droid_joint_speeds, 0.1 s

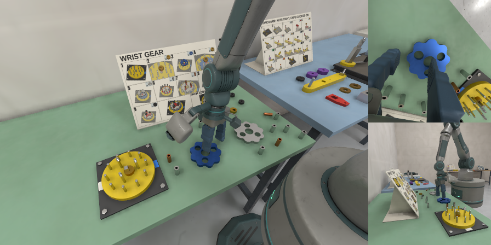R joints -6 31 132 30 21 -25, 404 87 39, -6 18 -98, -4 98 18, 64. Torso joints 230. Camera 175 368 499, 57 -45 -69, -65 -76 -4

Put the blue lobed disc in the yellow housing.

[0.01, 0.14, 0.00, 0.19, -0.12, -0.21, 0.29, 0.000]
